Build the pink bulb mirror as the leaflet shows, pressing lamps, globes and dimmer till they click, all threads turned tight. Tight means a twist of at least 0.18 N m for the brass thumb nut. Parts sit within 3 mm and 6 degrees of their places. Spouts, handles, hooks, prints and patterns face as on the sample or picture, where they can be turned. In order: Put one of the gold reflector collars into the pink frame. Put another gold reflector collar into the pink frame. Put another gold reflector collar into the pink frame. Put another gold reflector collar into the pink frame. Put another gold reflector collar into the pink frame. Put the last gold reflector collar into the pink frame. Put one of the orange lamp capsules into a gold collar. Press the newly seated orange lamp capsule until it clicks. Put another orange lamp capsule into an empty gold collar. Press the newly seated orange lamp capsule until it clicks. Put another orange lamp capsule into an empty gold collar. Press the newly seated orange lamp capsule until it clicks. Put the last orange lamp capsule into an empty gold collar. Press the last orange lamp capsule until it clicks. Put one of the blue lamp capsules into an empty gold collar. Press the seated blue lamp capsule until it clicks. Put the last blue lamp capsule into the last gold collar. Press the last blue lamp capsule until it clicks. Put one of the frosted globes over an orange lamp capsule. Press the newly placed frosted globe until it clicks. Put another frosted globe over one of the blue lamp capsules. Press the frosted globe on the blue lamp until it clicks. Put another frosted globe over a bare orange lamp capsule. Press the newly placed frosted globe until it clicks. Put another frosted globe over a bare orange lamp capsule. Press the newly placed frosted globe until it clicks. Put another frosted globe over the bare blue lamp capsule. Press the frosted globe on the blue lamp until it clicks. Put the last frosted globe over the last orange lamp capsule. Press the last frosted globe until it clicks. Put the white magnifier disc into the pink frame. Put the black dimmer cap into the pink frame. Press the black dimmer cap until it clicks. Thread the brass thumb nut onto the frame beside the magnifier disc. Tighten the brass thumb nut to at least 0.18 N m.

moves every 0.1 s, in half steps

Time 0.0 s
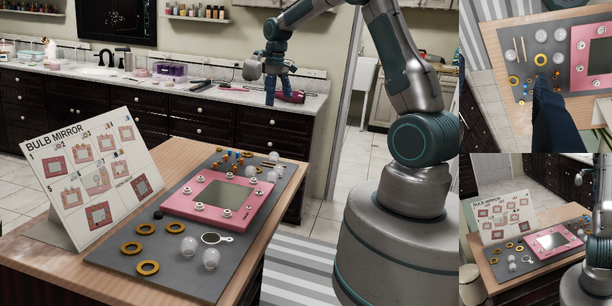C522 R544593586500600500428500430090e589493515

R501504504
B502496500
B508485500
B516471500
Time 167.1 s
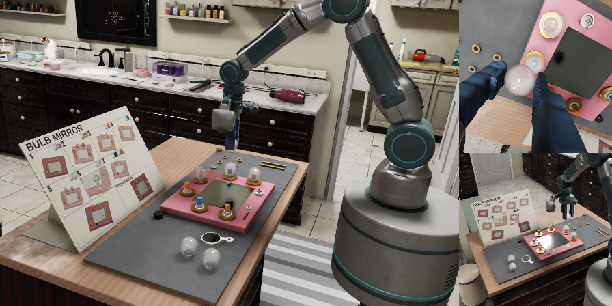C522 R508624551501600500478501403043e580504520

R429512411498480501500
R429516411498480501500
R429520414498480501500
R430524415498480501500
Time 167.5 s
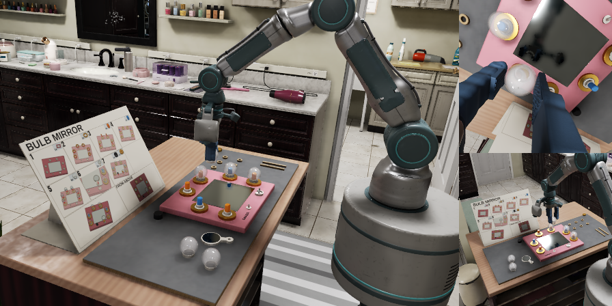C522 R493627532501600500492500400043e570509513

R431532417498480501500
R435536421500482503500
R448534436500484503500
R465528453500488503500
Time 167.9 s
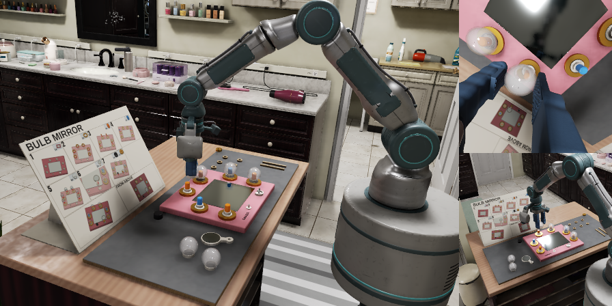C522 R480634517501600501505501400043e559517507

R483516477
R496506493
R503500500498500501500
hold
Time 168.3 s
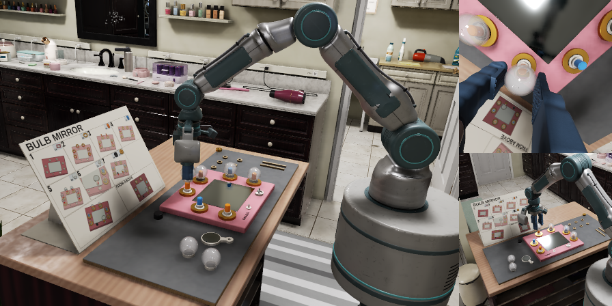C522 R479635516500600500506500400043e558519505

hold
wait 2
R504500502
R505500503
hold
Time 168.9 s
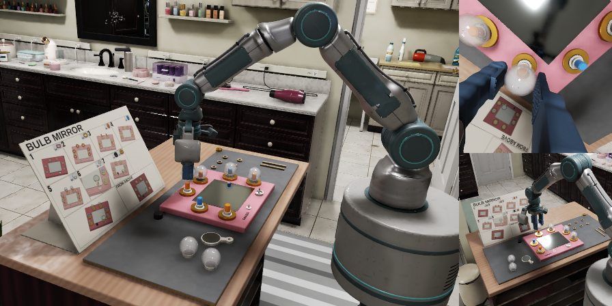C522 R479635516500600500506500400043e558519506

hold
hold
R501514502
R500528503
R501534502
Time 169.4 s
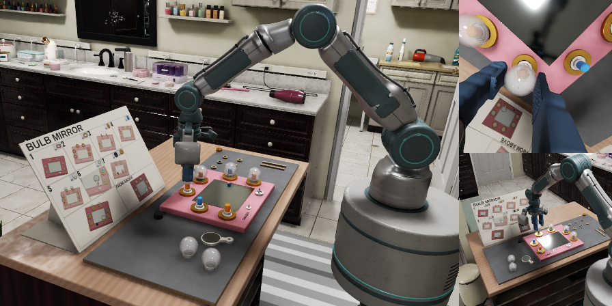C522 R479638516500600500506500400043e556520506

R501528502
R503522500
R503516500
R502512499
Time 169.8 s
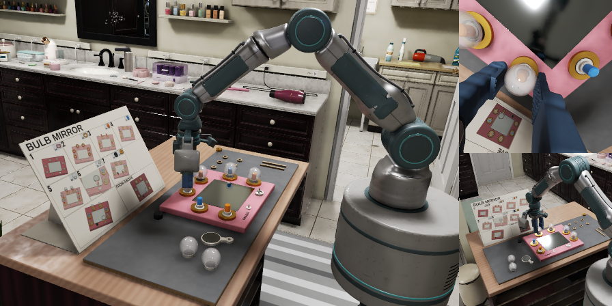C522 R479642516500600500506500400043e554522506

R502510499
R503508500
hold
hold
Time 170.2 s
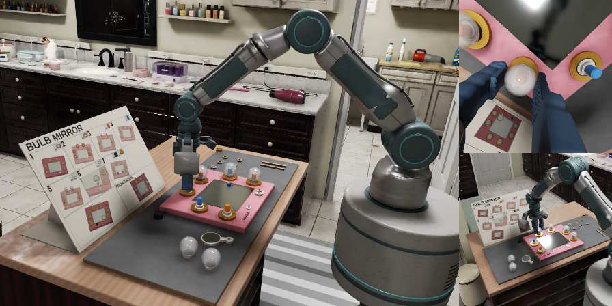C522 R479644516500600500506500400043e554523506

R503502500500500500511
hold
hold
hold
hold
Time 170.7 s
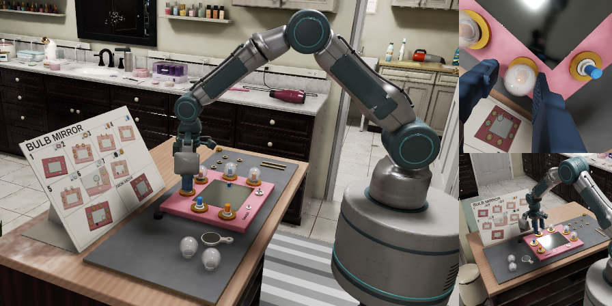C522 R479644516500600500506500400054e554523506

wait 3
R503500497
R503498495
R503482495
R503464497
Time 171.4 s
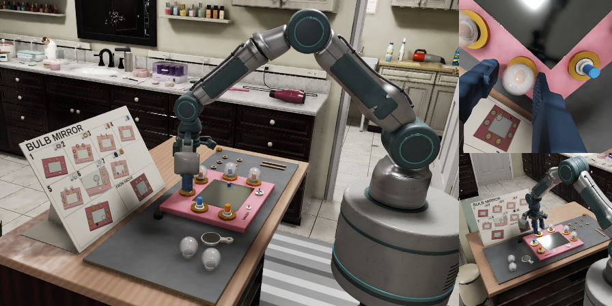C522 R479643516500600500506500400054e554522506

R503452500
R504456505
R501474528
R499494551
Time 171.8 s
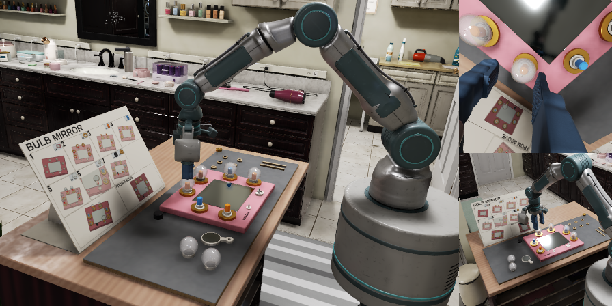C522 R479634517500600500506500400054e558519506

R501514544
R502522517
R503528500
R503536497
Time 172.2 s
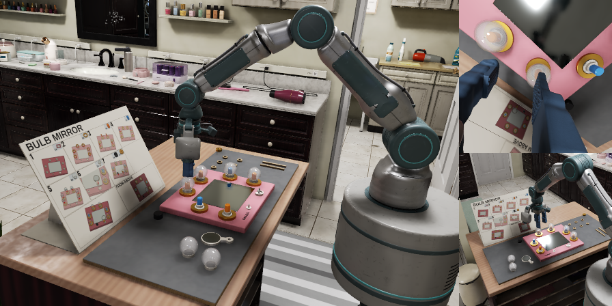C522 R478636523499600500506500400054e556520509

R502538499
hold
hold
R503520497
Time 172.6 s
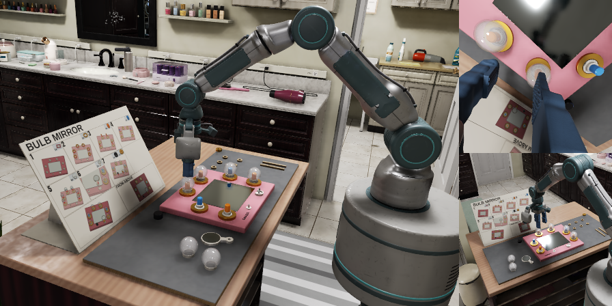C522 R478636523499600499506499400054e556521510

R503502497
R504490486
R505478469
R513468441
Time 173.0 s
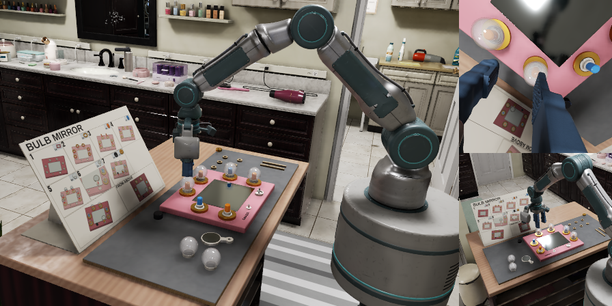C522 R478634520500600500506500400054e557519508

R515466419
R515478398
R514492388
R516500383
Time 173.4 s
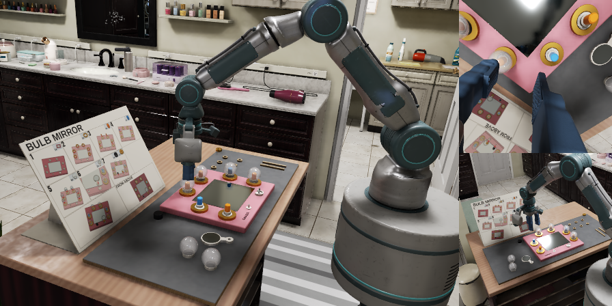C522 R481630501500600501506501400054e561515498

R516506383
R515510382
R515516382
R516520383
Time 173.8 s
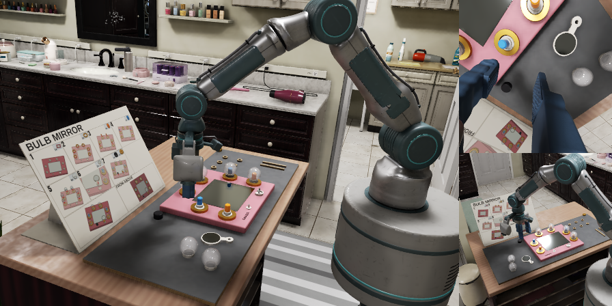C522 R483631477500600501506501400054e562515487

R516522386
R516526386
R514532390
R513532410
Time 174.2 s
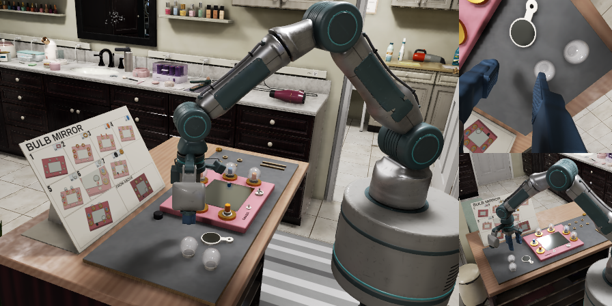C522 R486637453500600501506501400054e560519475

R509524437
R505514469
R504504489
hold
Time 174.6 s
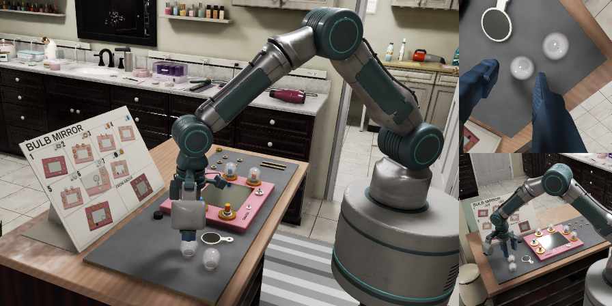C522 R487640445500600501506501400054e559521471

hold
R501518502
R503538503
R504554505
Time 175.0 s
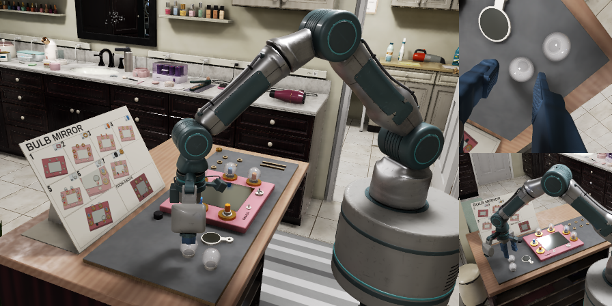C522 R487644445500600500506500400054e558523470

R504552505
R504540505
R501522504
hold
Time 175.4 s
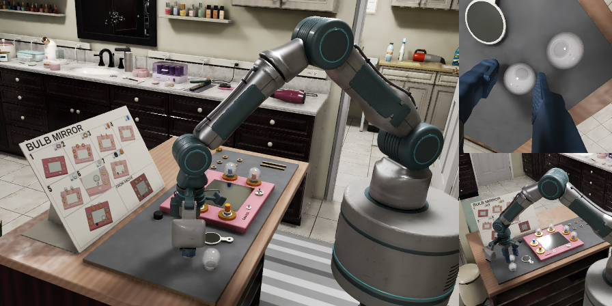C522 R487652446500600500506500400054e555526470

hold
R503502500500500500485
hold
hold
hold
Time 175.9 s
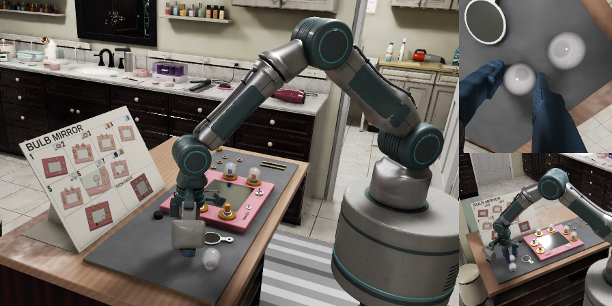C522 R487652446500600500506500400045e555527470

hold
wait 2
R503500500500500500490
hold
hold
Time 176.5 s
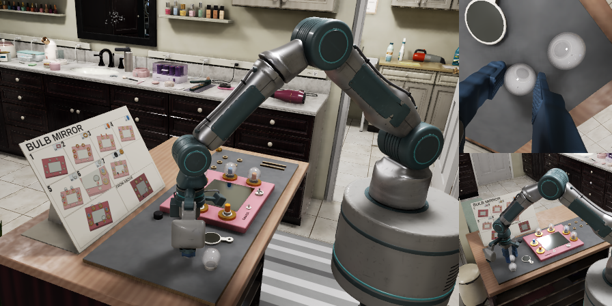C522 R487652446500600500506500400044e555527470

hold
hold
R503490510
R505478525
R506462547
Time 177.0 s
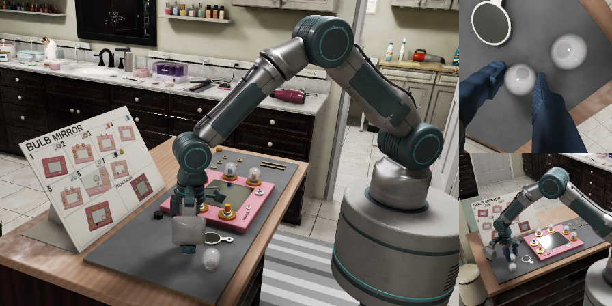C522 R487650448500600500506500400044e556525471

R508452567
R508448583
R509452590
R508458596
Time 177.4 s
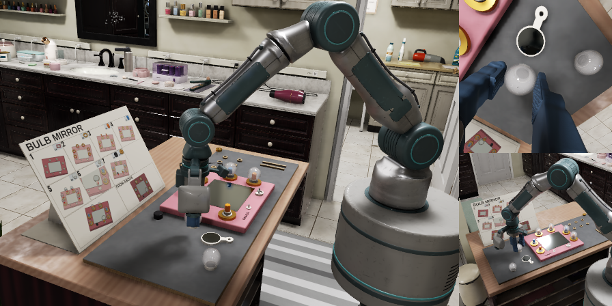C522 R488640464500600500506500400044e561517480

R508464598
R509478600
R510488597
R508500580
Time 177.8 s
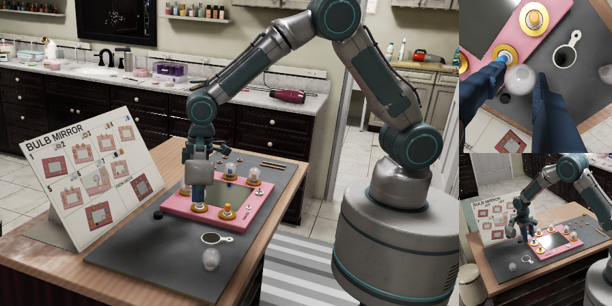C522 R489635482500600499506499400044e564513491

R505504559
R505506530
hold
hold
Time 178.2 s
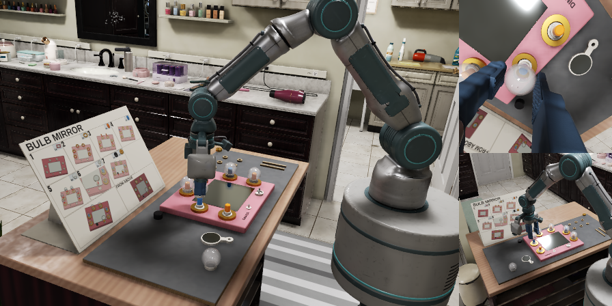C522 R490635492500600500506500400044e564512494

R503500500
R501502502
R501514502
R503526500
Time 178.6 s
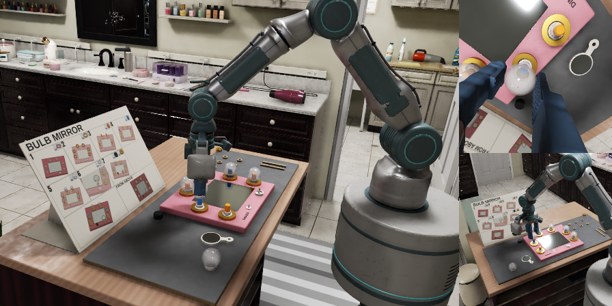C522 R490636492500600500506500400044e563513494

R504530502
R504528502498500501500
R503522500
R503516500
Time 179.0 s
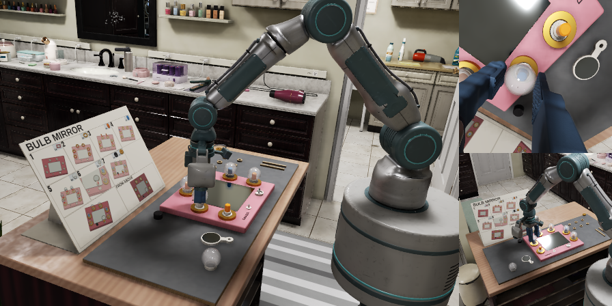C522 R490642492500600499506499400044e561515494

R502512499
R503512500
hold
R503502500
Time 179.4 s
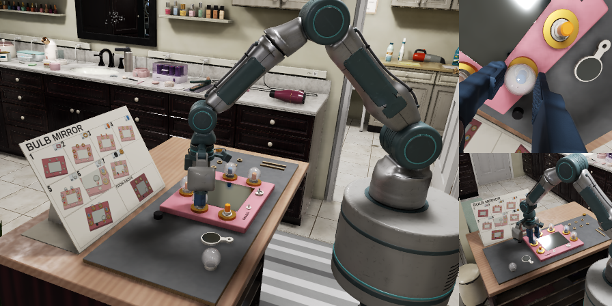C522 R490644492500600500506500400044e560516494

hold
hold
R503502500500500500510
hold
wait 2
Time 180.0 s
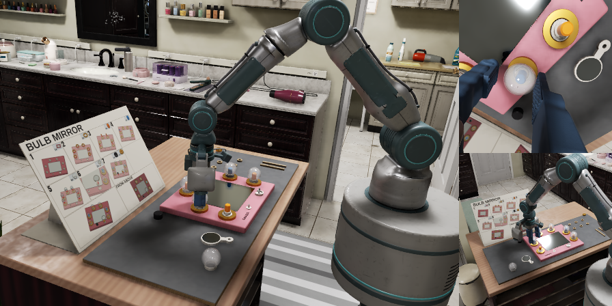C522 R490644492500600500506500400054e560516494

hold
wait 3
R503502497
R503498495
R502484496
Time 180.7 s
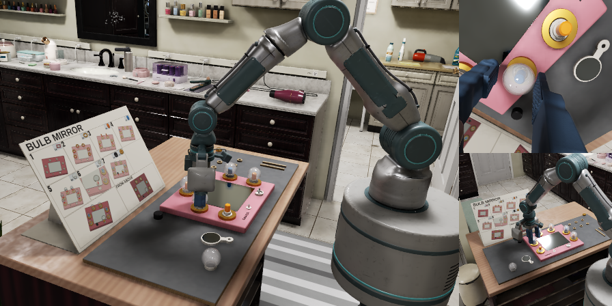C522 R490643492500600500506500400054e560516494

R503464497
R503454500
R504456505
R499474530
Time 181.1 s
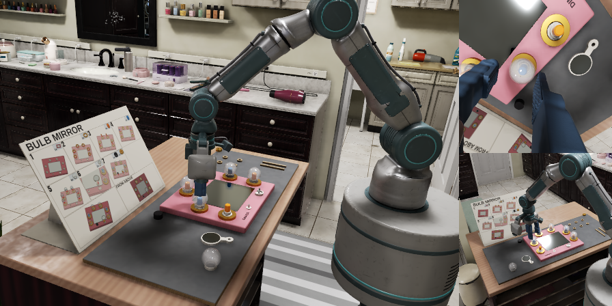C522 R490634492500600500506500400054e564512494

R500496552
R501514544
R502522517
R503528497
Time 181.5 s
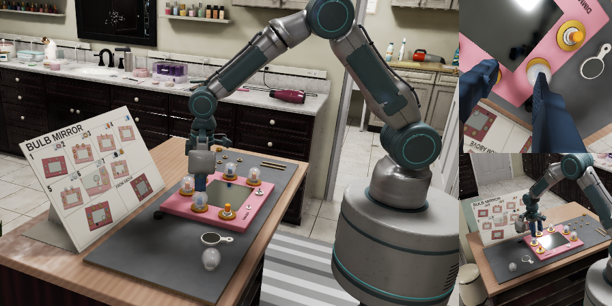C522 R490636499500600499506499400054e563513498

R503538497
R504538499
hold
R503538497
hold
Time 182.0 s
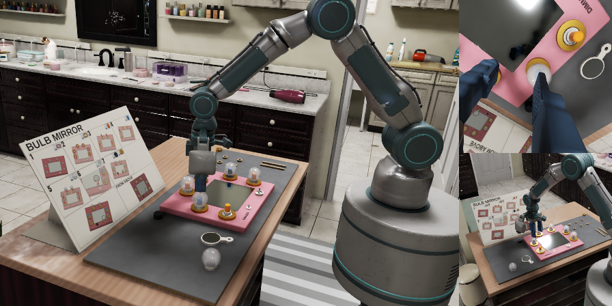C522 R490636499499600499506499400054e563513498

R503534497
R503520497
R505502496
R505490485
R508478469
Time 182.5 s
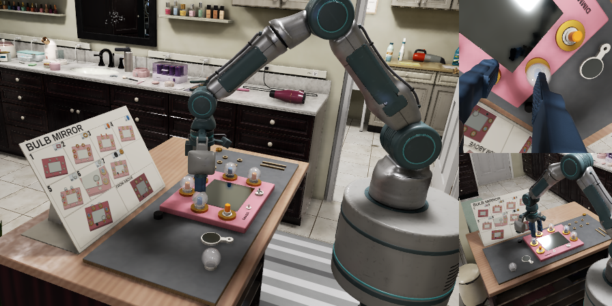C522 R489636499501600499506499400054e564513497

R516468444
R519468423
R520478401
R521492390
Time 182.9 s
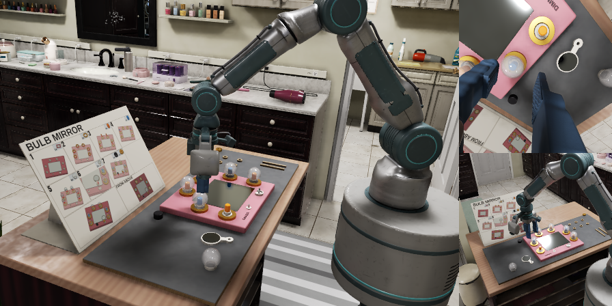C522 R492630487500600500506500400054e568509490

R523504385
R524512384
R524518384
R523522385
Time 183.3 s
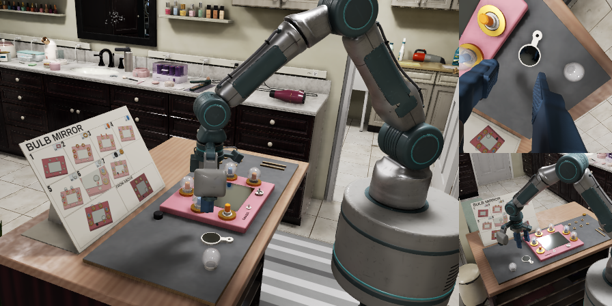C522 R497631460500600500506500400054e569510479

R520530388
R519536394
R518534413
R515528437
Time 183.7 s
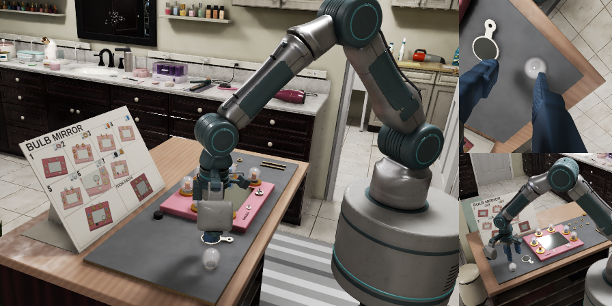C522 R500638438500600501506501400054e568515468

R510516468
hold
hold
hold
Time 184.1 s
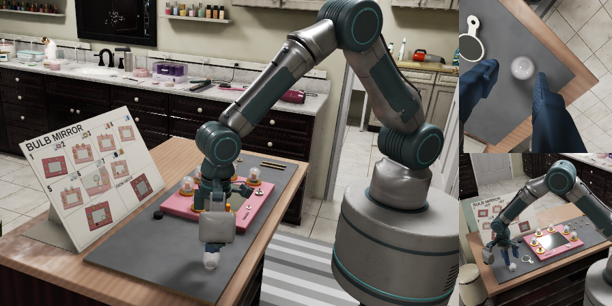C522 R501640434500600500506500400054e567516466

R503520500
R503538500
R503554503
R503554503
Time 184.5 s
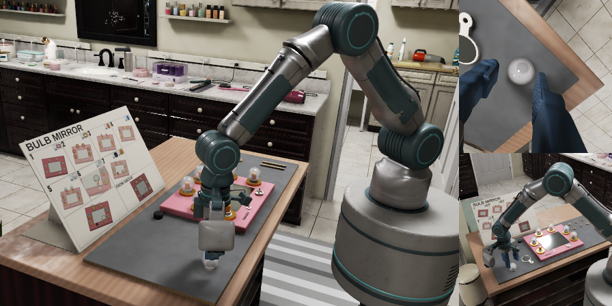C522 R501646435500600500506500400054e564519465

R504540505
R503522503
R503508503
hold
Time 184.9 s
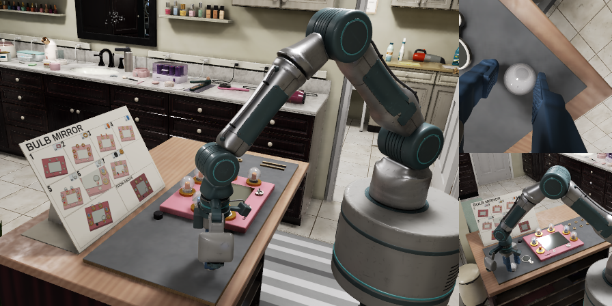C522 R501652435500600500506500400054e562521464

hold
R503502500500500500484
hold
hold
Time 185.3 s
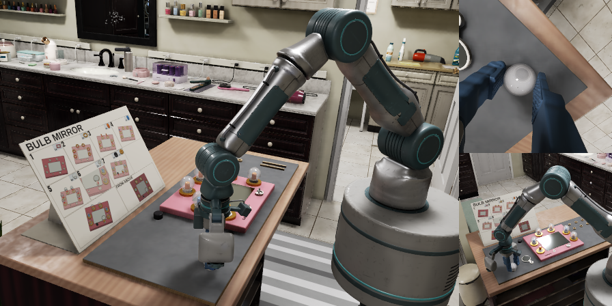C522 R501652435500600500506500400044e562521464

hold
hold
R502500499500500500492
hold
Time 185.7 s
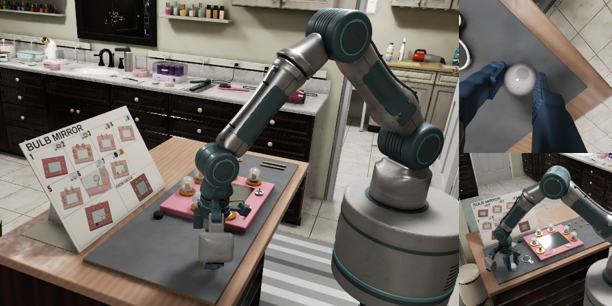C522 R501652435500600500506500400043e562521464

hold
hold
R506490513
R508476530
R512462553498498501500
